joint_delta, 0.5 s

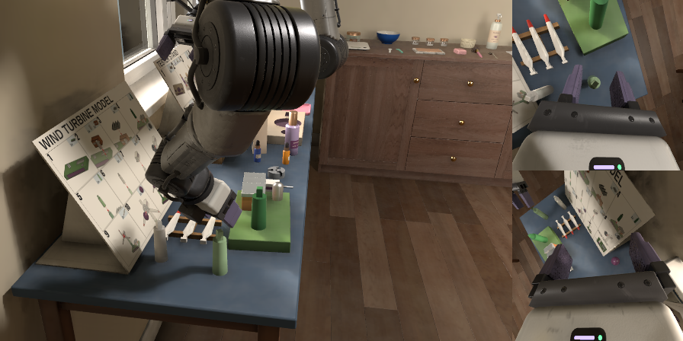R joints -19 2 4 132 53 -99 113, 281 -133 333, 13 75 -65, 99 -17 0, 94. L joints -47 38 -24 111 59 -48 81, 6 196 133, -15 -62 -77, -97 24 0, 46. Torso joints 734. Base. Camera -332 881 581, 33 -84 -43, -92 -38 3

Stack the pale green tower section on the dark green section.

L516489490468507506481500 B500500500
